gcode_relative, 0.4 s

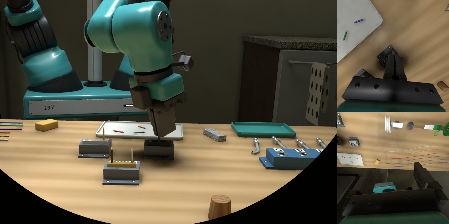R 643 -309 1145, 0 0 -100, 0 -100 0, 94. L 715 69 874, -10 24 -97, 90 44 2, 2. Camera 1346 -107 1067, -93 27 -24, 27 96 3

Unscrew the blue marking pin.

T2 G91 G1 X1.0 Y0.5 Z0.0 A0.1 B-0.4 C-3.1 S11.9
